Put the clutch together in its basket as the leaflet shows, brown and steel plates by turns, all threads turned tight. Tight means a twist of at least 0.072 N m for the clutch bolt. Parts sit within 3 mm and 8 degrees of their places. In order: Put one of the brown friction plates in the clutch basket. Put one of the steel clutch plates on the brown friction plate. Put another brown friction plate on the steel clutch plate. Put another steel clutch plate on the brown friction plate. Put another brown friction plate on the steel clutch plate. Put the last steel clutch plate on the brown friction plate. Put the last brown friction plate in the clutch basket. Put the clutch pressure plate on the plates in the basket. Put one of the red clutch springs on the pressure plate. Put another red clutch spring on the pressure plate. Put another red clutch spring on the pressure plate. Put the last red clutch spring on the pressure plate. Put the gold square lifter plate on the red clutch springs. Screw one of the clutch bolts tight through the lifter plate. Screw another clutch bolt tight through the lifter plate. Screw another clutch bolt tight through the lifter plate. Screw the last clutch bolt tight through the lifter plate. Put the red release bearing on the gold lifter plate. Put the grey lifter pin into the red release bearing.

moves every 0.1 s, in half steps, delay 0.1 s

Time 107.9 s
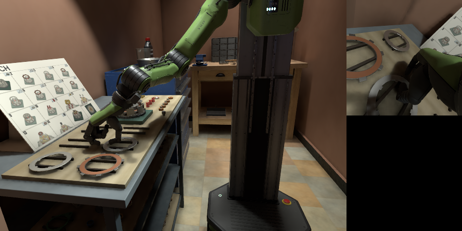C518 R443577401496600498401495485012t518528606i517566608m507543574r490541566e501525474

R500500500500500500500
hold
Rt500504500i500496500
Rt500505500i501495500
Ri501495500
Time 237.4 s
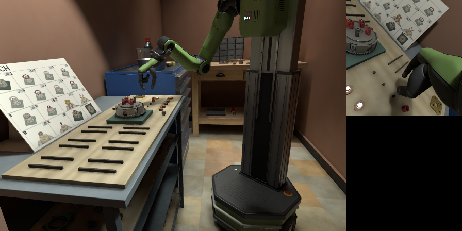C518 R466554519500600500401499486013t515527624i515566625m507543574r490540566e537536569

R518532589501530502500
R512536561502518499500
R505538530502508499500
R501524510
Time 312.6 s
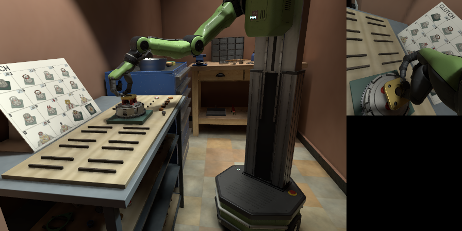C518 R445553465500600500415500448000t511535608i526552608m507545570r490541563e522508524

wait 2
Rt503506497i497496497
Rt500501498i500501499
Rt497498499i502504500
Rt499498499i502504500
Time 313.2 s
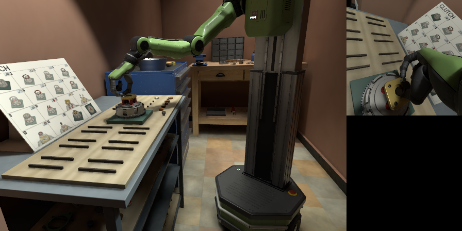C518 R445553464500600500415500448000t510535607i525552608m507545570r490541563e522508524

Rt503498500i499504500
Rt507498500i495504500
Rt508498500i493503500
Rt499500500i501500500
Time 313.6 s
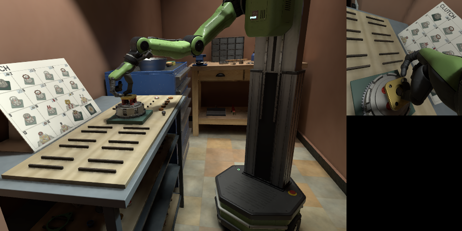C518 R445554464500600500415500448004t512532607i524558608m507545570r490541563e522508524

Rt501500500i499502500m500499502r500499501
Rt502500500i496503500m500499504r500499503
Rr500499503
Ri498495500
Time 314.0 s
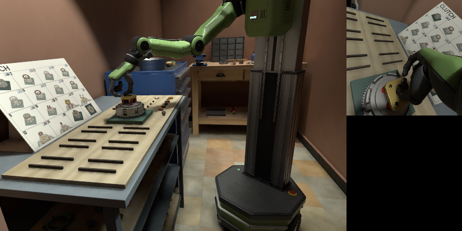C518 R445554464500600500415500448006t515531607i521561608m507544572r490540564e522508524

Ri500495500
Ri501494500
Ri500495500
Ri500495499
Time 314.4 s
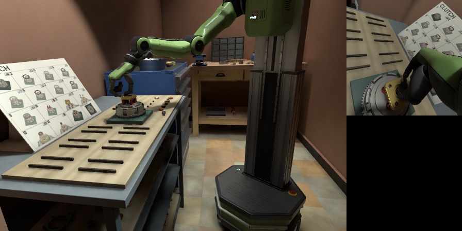C518 R445554464500600500415500448004t517531607i519556608m507544574r490540566e522508524

Rt501503498i500499498
Rt501506497i501497497m500500497r500501498
Rt501508496i501495496r500500497
Rm500500497r500500497
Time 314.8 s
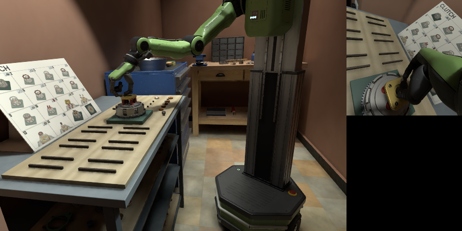C518 R445554464500600500415500448001t518533606i519554607m507544573r490540565e522508524

Rt500506497i501494496m500500497r500500497
Rm500500497r500500497
Rm500500497r500500497
Rm500500497r500501497
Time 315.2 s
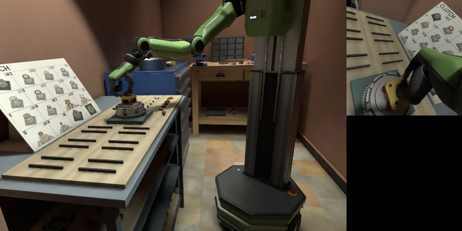C518 R445554464500600500415500448001t518534606i519555608m507544569r490541561e522508524

hold
Rm500500497r500501497
hold
Rm500500497r500501498
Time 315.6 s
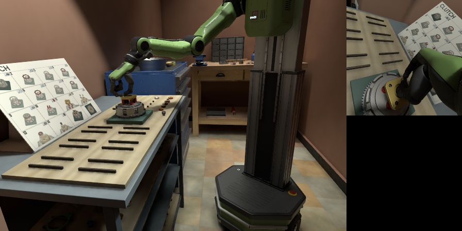C518 R445554464500600500415500448001t518534606i519555608m507544566r490542558e522508524

hold
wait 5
Rt501505498i501497498m500500501r500500501
Rt500498500i500504500m500500502r500499502
Rt499498500i501505500m500500503r500499503
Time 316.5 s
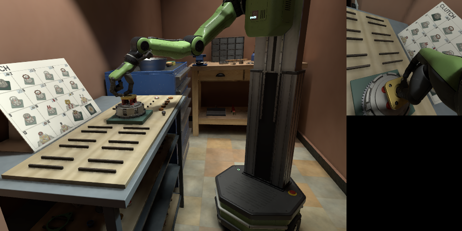C518 R445554465500600500415500448001t518534606i519555608m507544563r490542556e522508524

Rt496499499i503503500m500500503
Rt493501499i507500500r500500502
Rt491502500i507497500m500500502
Rt494503500i504496500r500500501
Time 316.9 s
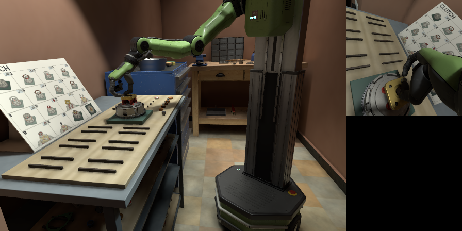C518 R445554464500600500415500448004t512532606i524558608m507544567r490542559e522508524

Rt500505499i500494499r500500501
Rt505508498i496492497m500500501
Rt507510497i495491496r500500501
Rt507507498m500500501
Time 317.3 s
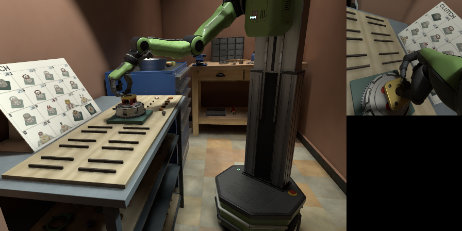C518 R445554464500600500415500448000t510536606i525552607m507544568r490542560e522508524

Rt507507497
Rt507507496
Rt508507496m500500501r500500501
Ri495493495
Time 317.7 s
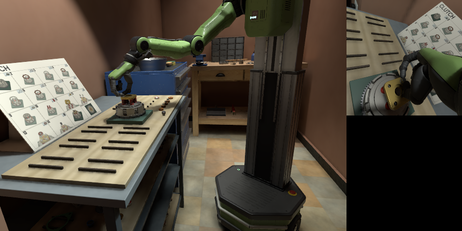C518 R444553465500600500415500448000t511536607i526552608m507544569r490542561e522508524

Rt508508495i495494495
Rt508509495
Ri500493496
Rt505510495
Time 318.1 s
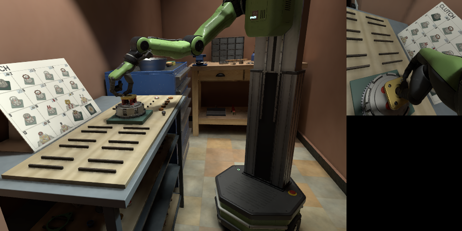C518 R445553465500600500415500448000t516534607i519554608m507544570r490542562e522508524

Rt502500499i500501500
Rt501499499i499505500
Rt501498499
Rt498499499i502503499
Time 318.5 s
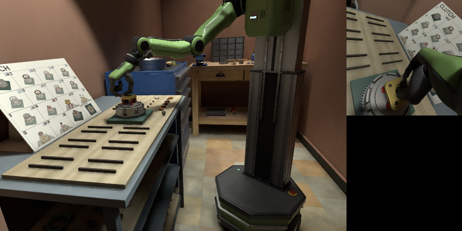C518 R445554464500600500415500448003t518533607i518557608m507544570r490542562e522508524

Rt494500499i506500499
Rt491502500i509498500
Rt491503500i506497500
Rt496504500i502495500
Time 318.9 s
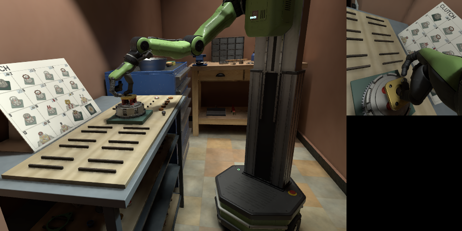C518 R445554464500600500415500448004t511532607i526558608m507544570r490542562e522508524

Rt503507498i497493498
Rt507509497i495490496
Rt508507497i495492496
hold
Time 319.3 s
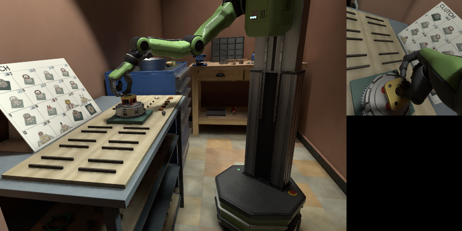C518 R445554464500600500415500448000t510536607i525552607m507544570r490542562e522508524

hold
Rt507508496i497493495
hold
Rt507509495i498493495
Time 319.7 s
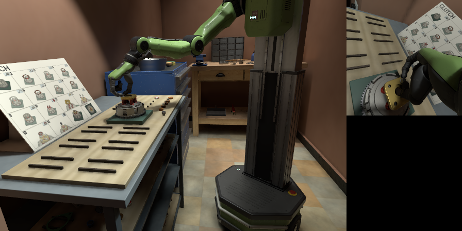C518 R445553465500600500415500448000t513534607i522553608m507544570r490542562e522508524

hold
Rt506510495
hold
Rt502500499i499501499
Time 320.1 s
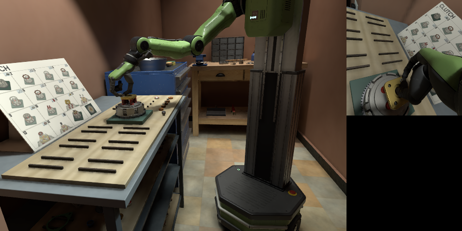C518 R445554465500600500415500448000t517534607i520554608m507544570r490542562e522508524

Ri498504500
Rt501498499i498505500
Rt500499499i500504500
Rt496500499i504501499
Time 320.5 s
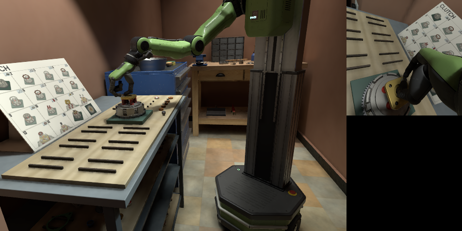C518 R445554464500600500415500448004t518532607i518558608m507544570r490542562e522508524

Rt492501500i508499500
Rt491502500i508497500
Rt494503500i504496500
Rt500506499i499494499
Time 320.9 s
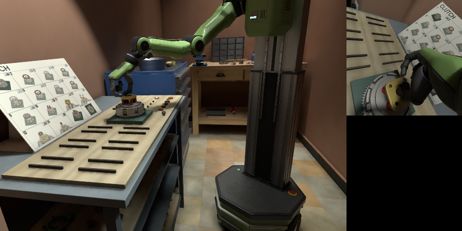C518 R445554464500600500415500448003t510533607i527557608m507544570r490542562e522508524

Rt505509498i495491497
Rt507510497i494490496
Rt507507497i496493496
Rt508507497i497493496
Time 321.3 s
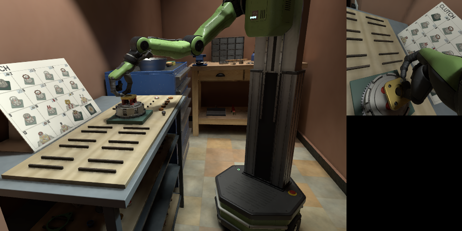C518 R445553464500600500415500448000t510536607i524553608m507544570r490542562e522508524

Rt508507496
Ri496493495
Rt508507495
Ri495494495
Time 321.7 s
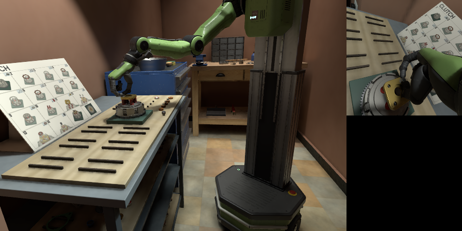C518 R444553465500600500415500448000t511536607i526552608m507544570r490542562e522508524

Rt509508495
hold
hold
Rt502500499i499502500
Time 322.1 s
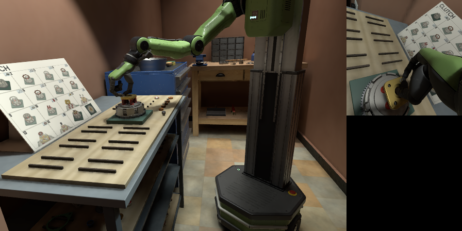C518 R445554465500600500415500448000t517534607i519554608m507544570r490542562e522508524

Rt502498499i499505500
hold
Rt498499499i502503500
Rt493501500i506500500
